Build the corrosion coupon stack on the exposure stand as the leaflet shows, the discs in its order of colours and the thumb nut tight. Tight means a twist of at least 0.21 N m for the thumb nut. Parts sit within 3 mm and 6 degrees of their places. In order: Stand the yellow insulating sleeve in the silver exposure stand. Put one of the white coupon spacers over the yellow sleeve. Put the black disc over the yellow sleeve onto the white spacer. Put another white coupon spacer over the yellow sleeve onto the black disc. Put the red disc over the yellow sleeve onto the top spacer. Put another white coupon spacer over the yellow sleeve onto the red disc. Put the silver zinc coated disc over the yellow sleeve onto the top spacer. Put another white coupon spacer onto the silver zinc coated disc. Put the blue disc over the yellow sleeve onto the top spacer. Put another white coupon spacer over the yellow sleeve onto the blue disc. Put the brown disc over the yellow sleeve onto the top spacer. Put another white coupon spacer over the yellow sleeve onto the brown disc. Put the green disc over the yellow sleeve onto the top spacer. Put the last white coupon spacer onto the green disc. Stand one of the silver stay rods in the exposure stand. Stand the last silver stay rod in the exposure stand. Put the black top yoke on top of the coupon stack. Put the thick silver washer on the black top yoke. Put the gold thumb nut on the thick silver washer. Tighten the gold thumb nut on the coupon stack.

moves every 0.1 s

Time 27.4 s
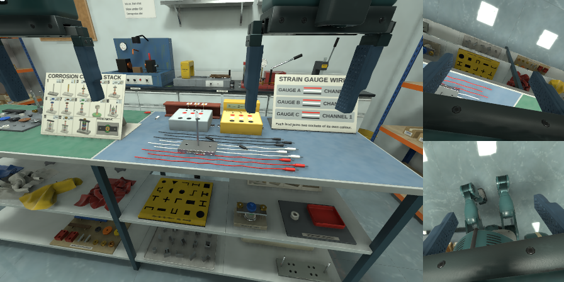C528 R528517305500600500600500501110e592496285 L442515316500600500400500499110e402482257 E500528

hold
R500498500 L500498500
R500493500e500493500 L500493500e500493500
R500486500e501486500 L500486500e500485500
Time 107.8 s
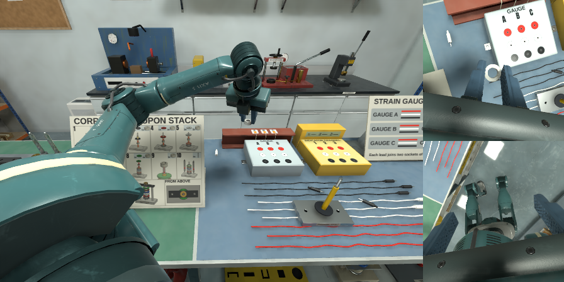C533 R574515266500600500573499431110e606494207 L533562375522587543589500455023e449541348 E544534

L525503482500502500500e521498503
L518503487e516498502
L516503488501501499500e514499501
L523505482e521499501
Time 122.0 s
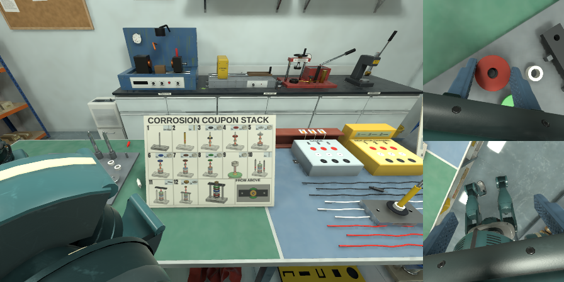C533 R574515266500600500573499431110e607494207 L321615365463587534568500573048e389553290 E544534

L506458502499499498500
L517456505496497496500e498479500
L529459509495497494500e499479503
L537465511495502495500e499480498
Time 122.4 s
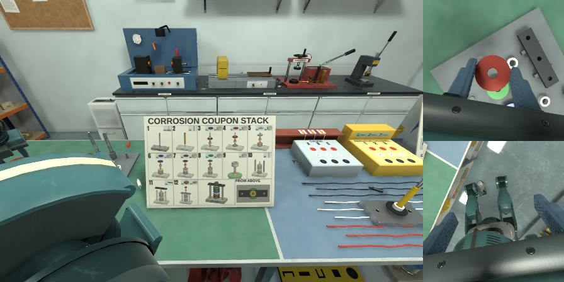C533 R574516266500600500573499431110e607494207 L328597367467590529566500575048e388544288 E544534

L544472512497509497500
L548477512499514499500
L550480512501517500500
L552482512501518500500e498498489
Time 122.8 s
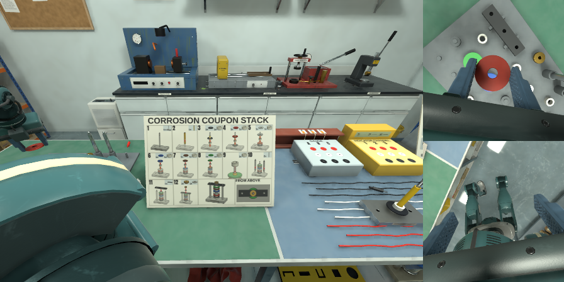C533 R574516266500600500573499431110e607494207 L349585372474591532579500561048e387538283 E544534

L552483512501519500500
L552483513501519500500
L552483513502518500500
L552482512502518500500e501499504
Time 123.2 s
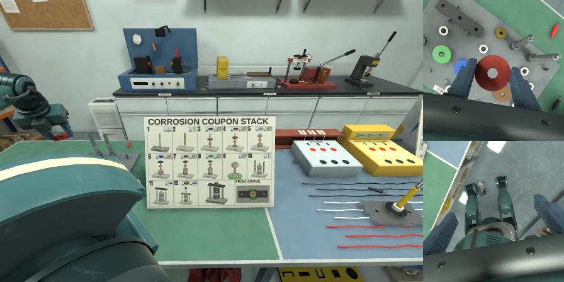C533 R574517266500600500573499431110e607494207 L372578378484590540593500537048e387537282 E544534

L552482512501519500500e501502506
L553482512501519500500e502500512
L552482512502518500500e502499512
L552483511502518499500
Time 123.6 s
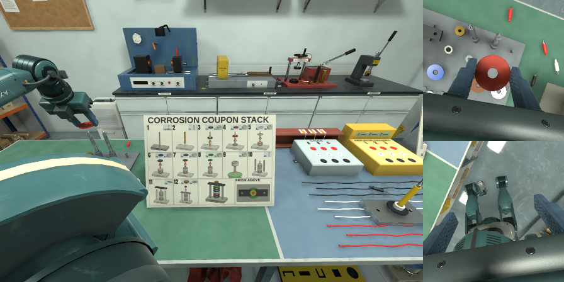C533 R574515266500600500573499431110e607494207 L395569383495589545600501510048e387537286 E544534

L552482512501518499500
L552482512501519500500
L552482511501518499500e508501526
L552482510502518499500e509505527
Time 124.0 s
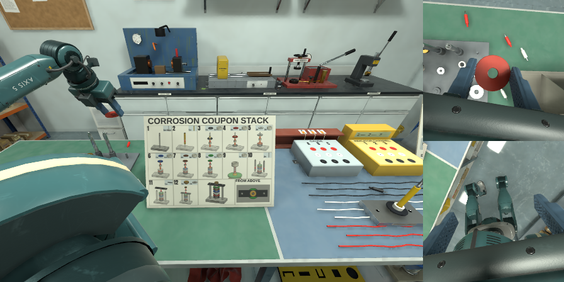C533 R574516266500600500573500431110e607494207 L418561389509588546598500482048e390536296 E544534

L553482509502518499500
L553483507501517499500
L553484504501517499500
L554485500501517499500
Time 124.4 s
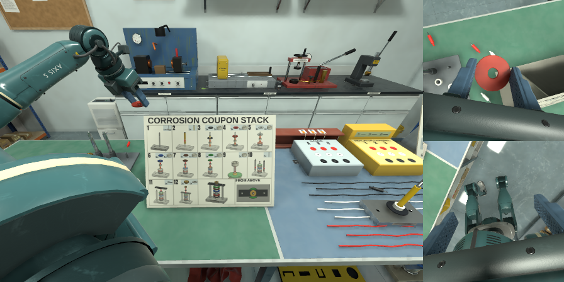C533 R574515266500600500573500431110e607494207 L442553392522587544590500456048e395537309 E544534

L554487497501516499500
L554489493501515500500
L554490490500514500500
L552492487500512499500
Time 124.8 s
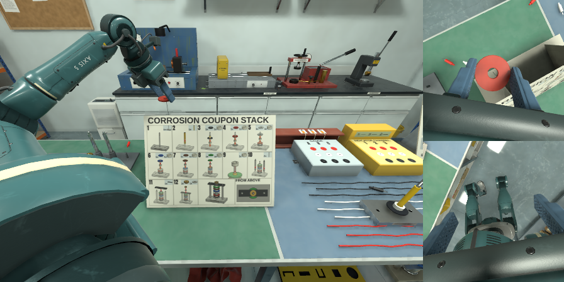C533 R574515266500600500573499431110e607494207 L466548389532587539577501436048e404538321 E544534

L548494484500511499500
L539495485500509500500
L529497488500506500500
L522498491500504499500
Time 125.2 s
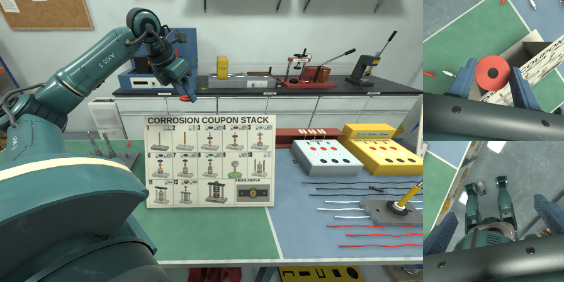C533 R574515266500600500573500431110e607494207 L484545383537586534568500426048e411539329 E544534

L519499491500504500500
L527499487500505500500
L538499483500506500500
L546501480500506500500e528500518
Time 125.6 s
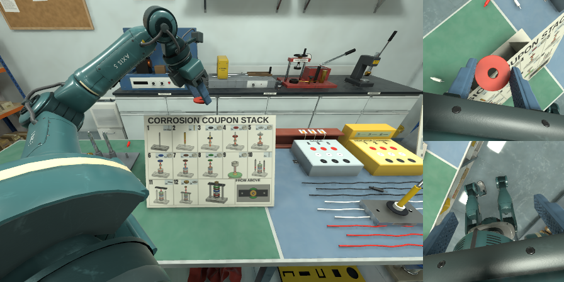C533 R574515266500600500573499431110e607494207 L497545377539586531562500421048e418540335 E544534

L549502478500505500500e531499519
L549503478500504500500
L549506478500504500500
L550508479
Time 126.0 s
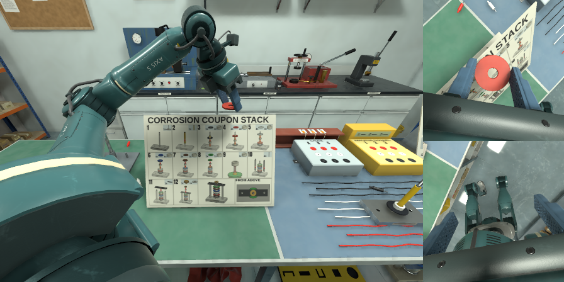C533 R574515266500600500573500431110e607494207 L519547367541587528556501417048e433539343 E544534

L550509480
L549511480
L548512481500498499500
L548514481500497499500
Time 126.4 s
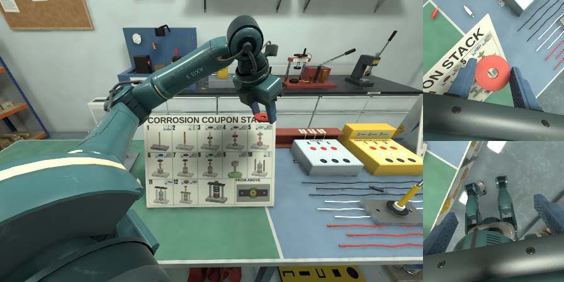C533 R574515266500600500573499431110e607494207 L541551359541587528557500418048e453540349 E544534

L548515481500497500500
L548515481500497500500
L548515481501496499500
L548515481501496499500e546499494
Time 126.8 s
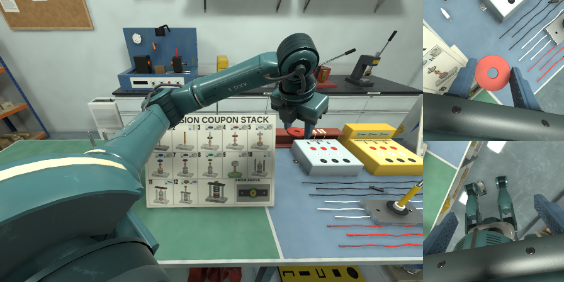C533 R574515266500600500573499431110e607494207 L562558351539587531561500421048e474542349 E544534

L548515482500496499500
L547515482500497499500
L547517481500497500500
L547518482500497500500
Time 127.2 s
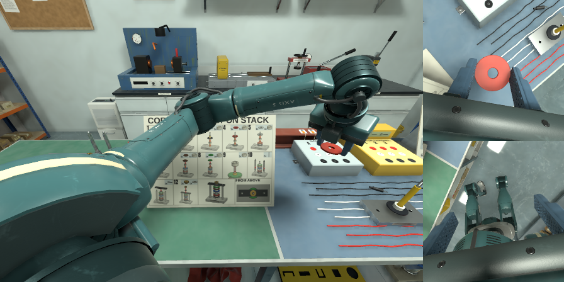C533 R574515266500600500573499431110e607494207 L584566342537587533566500425048e495542343 E544534

L546520482
L543521483501499499500
L539520485
L530516489
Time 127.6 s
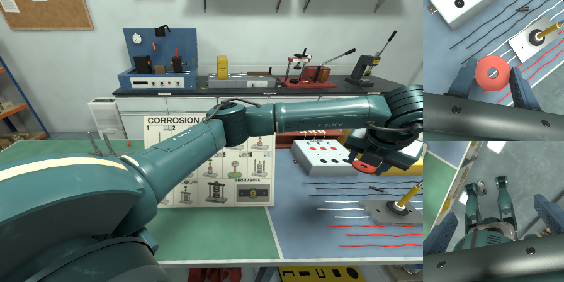C533 R574515266500600500573499431110e607494207 L603575335537587534567500426048e512544333 E544534

L520512493
L509506497
hold
L500499501
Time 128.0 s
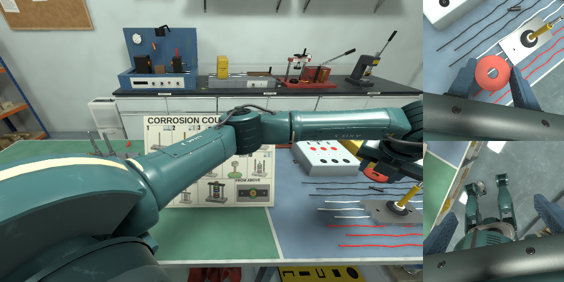C533 R574515266500600500573500431110e607494207 L609578333537586534567500426048e516545329 E544534

hold
hold
B504496500
B511489500
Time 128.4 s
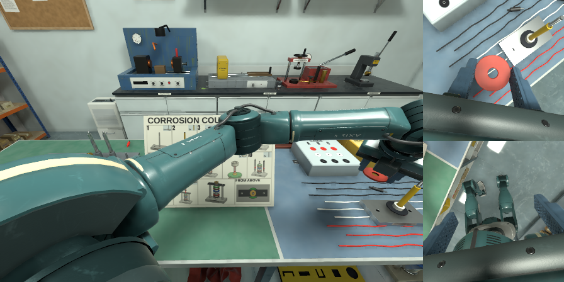C533 R574515266500600500573499431110e607494207 L609578333537586534567500426048e516545329 E544534

B519481500
B526475500
L501501500 B531471500
B532469499
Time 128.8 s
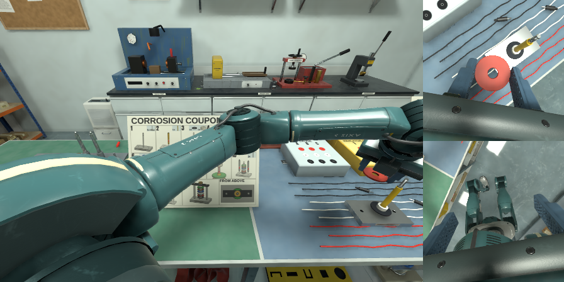C533 R574515266500600500573499431110e607494207 L609578333537586534567500426048e516545329 E544534

B531469499
B528472500
B524476500
B518483500
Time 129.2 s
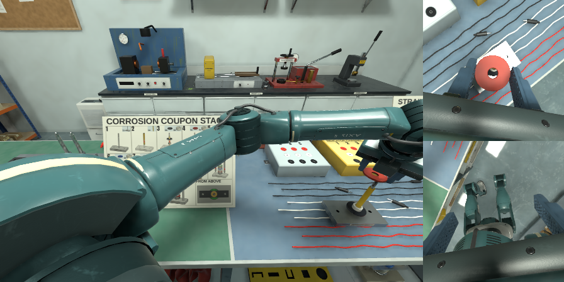C533 R574516266500600500573500431110e606494207 L609578333537586534567500426048e516545329 E544534

B511490500
hold
hold
hold
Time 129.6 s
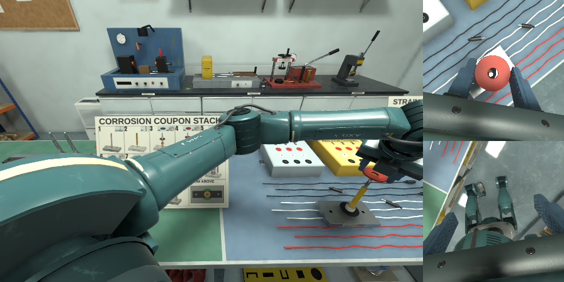C533 R574515266500600500573500431110e607494207 L609578333537586534567500426048e516545329 E544534

hold
hold
hold
hold
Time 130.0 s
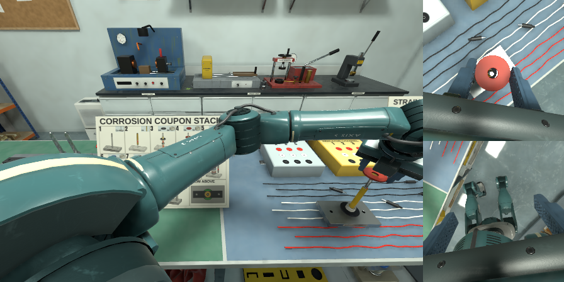C533 R574515266500600500573500431110e607494207 L609578333537586534567500426048e516545329 E544534

L500504499
L500510499
L499514499
L499516499
